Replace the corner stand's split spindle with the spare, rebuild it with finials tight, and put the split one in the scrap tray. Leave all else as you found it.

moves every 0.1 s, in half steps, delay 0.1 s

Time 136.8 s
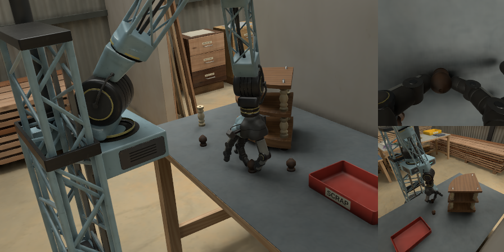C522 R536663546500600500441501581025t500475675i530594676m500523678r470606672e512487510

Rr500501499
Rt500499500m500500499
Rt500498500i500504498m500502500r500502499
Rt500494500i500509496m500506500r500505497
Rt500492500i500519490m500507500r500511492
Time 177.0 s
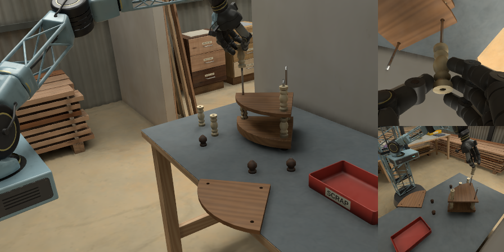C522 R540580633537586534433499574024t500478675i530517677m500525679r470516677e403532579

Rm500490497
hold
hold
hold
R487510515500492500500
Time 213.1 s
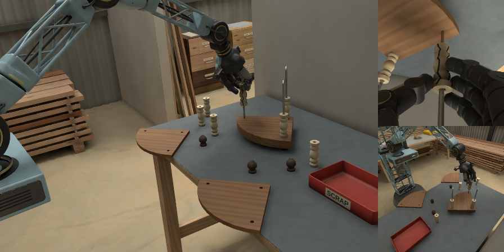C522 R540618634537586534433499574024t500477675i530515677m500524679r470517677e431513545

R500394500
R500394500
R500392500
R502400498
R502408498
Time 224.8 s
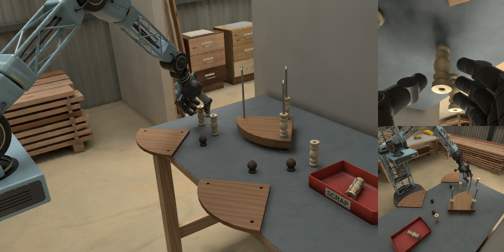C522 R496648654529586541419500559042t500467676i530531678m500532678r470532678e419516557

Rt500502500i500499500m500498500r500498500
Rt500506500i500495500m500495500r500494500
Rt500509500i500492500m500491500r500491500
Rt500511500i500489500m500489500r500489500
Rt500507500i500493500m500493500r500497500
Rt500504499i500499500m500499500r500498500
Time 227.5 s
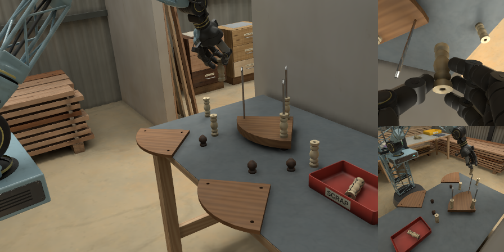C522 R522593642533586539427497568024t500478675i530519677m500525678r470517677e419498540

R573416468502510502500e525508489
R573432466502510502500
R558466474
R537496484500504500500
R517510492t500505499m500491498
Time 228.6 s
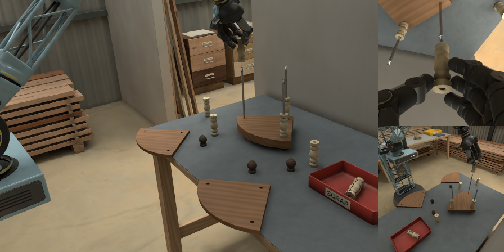C522 R541575633535586537433496574023t500478676i530518677m500524679r470517677e427502537

R500510500
R500512500
R498512500
R498512498
R500512498498502498500
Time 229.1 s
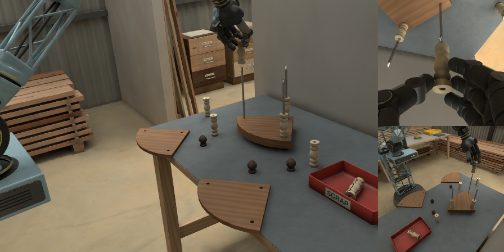C522 R541578633535586537433496574023t500478676i530518677m500524679r470517677e427502537

R500512498
R498512500
R502512498i500499500m500490497r500499500
R502512500
R500512500
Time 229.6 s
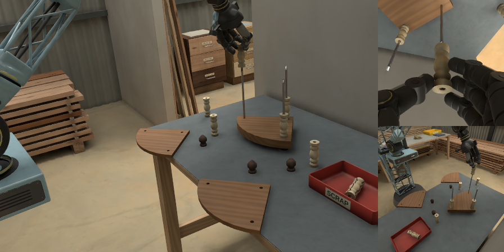C522 R540581633536586536433497574023t500478676i530518677m500524679r470517677e426502538

R498510500
R500508498
hold
hold
hold
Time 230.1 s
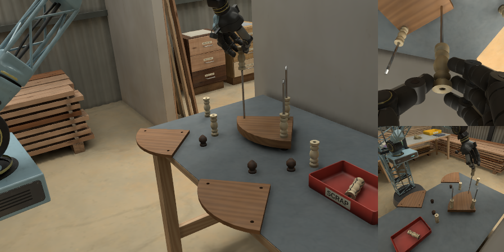C522 R540583633536586535433497574023t500478676i530518677m500524679r470516677e427503538

R500522500
R500546500
R500574500
R500584500
R500592500
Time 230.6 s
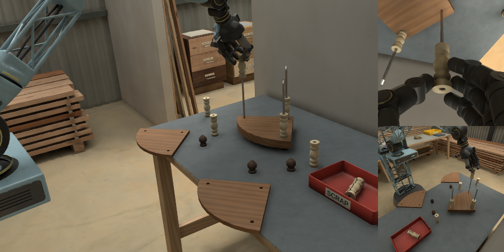C522 R541593633536586535433497574023t500478676i530518677m500524679r470516677e428504539

R500592500e514528517
R500594498e514530517
R500592500e516532516
R500592500e520534514
R500590500e520536514
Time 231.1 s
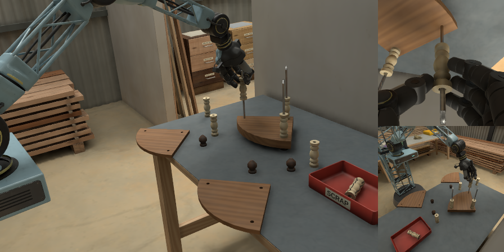C522 R541617633536586535433497574023t500478676i530518677m500524679r470516677e432512543

R498582500e517534512
R500568500e515530511
R500548498e511522507
R500532498t500504499m500492498e509516505
R500516498t500501500m500497499e504508502
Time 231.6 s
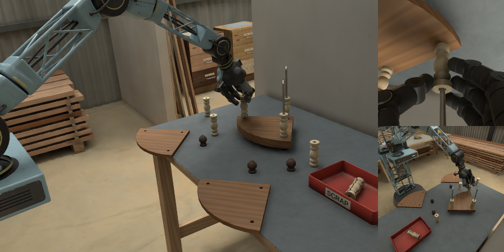C522 R541634633536586536433497574023t500478676i530518677m500524679r470516677e436520546

R500506500t500499500m500501500e502504502
Ri500501500r500501500e502500500
Rt500499500i500502500m500501500r500502500
Rt500499500m500501500
Rt500497500i500504500m500503500r500504500
Rt500493500i500508501m500506500r500509501
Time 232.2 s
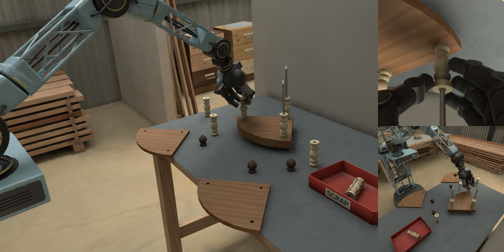C522 R541636633536586536433497574027t500476676i530519677m500526679r470517677e437521546

Rt500491500i500511501m500507500r500512501
Rr500510501
Ri500506500m500501499
Rr500503500
hold
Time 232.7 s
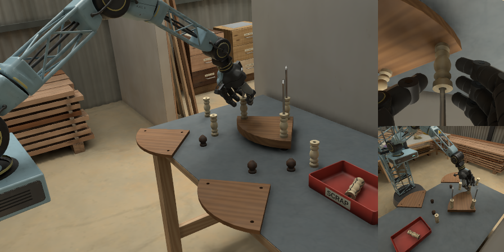C522 R541636633536586536433497574043t500467676i530530678m500533679r470530678e437521546

hold
hold
R495484494
R491466489
R484446485
R482442484
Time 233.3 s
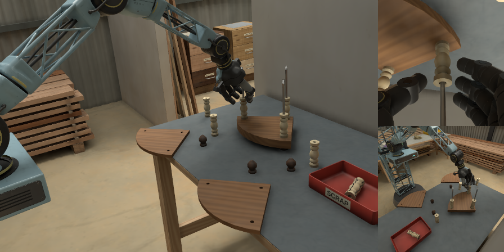C522 R539631632536586536433497574042t500467676i530531678m500532678r470531678e436518545

R486450485
R491464487
R495482494
hold
hold
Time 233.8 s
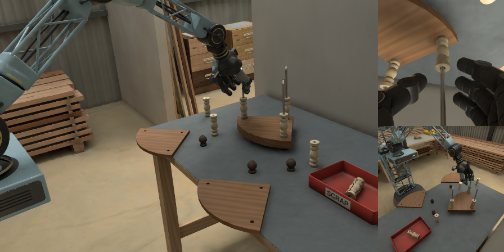C522 R537622629536586536433497574042t500467676i530531678m500532678r470531678e432510541

hold
hold
B496500500
B483500500
B467500500
R496494496 B456500500
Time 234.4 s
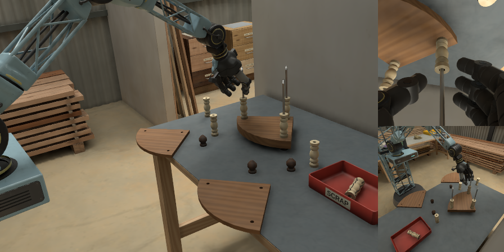C522 R535623629535587535433497574042t500467676i530531678m500532678r470531678e430510540

B456500501
B465500500
B481500500
hold
hold
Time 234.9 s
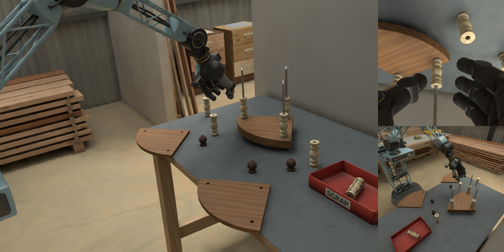C522 R520622618536586536433497574042t500467676i530531678m500532678r470531678e415510530

hold
hold
hold
hold
R477506494499494494500
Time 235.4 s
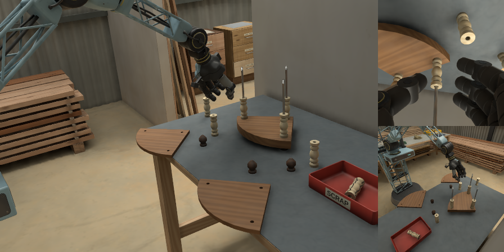C522 R520622618536586536433497574042t500467676i530531678m500532678r470531678e415510530

R450512487499486486500
R417520478498478476500
R401526474497474470500
R389532471495472468500
R388532469493472467500
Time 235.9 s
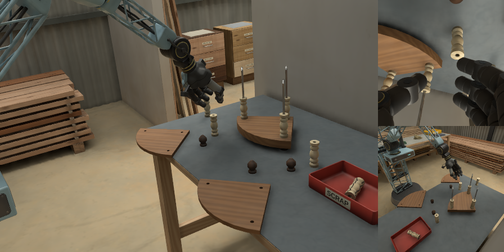C522 R506626615543581540424508565042t500467676i530531678m500532678r470531678e407501527

R390530471491474467500
R395530475489478467500e406484544
R405530477489480469500e405494550
R415528476489482471500
R419524478489484473500
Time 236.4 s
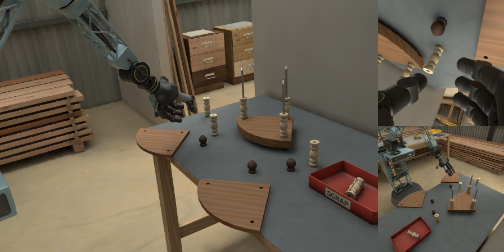C522 R480634608555570544418535546042t500467676i530531678m500532678r470531678e387494533

R419524478489486473500
R418524480489486473500
R420526480487486473500e403528554
R420526480485488471500e397534553
R420526480485488469500
